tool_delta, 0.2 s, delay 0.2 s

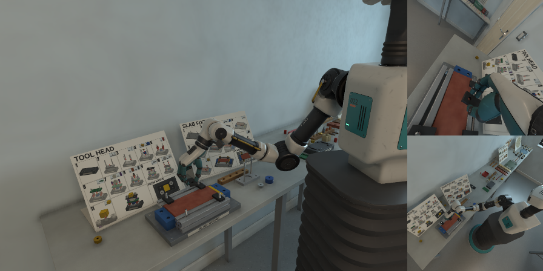R -71 520 904, -1 100 -1, -92 -2 -40, 23, tips 16 27 124, 25 65 126, 6 65 125, -10 42 56, -22 42 51. Base. Camera 664, -1 35 94, 100 4 0

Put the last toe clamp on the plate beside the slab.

R570562500500500476485t501513496i499494499m500493498r500499501l500500501 B500500500
